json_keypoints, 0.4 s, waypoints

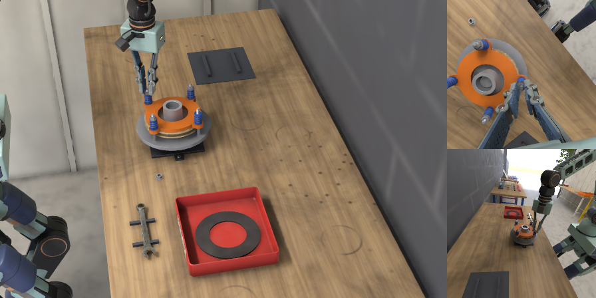R 470 56 142, -1 1 -100, -88 48 1, 13. Base. Camera 363 -1563 1231, 15 76 -63, 98 -19 -1
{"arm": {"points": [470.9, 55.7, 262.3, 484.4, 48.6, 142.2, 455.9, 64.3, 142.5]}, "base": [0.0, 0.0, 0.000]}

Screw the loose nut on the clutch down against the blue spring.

{"arm": {"points": [470.5, 54.7, 261.3, 484.3, 36.7, 141.1, 455.2, 74.3, 141.5]}, "base": [0.1, -0.1, 0.000]}
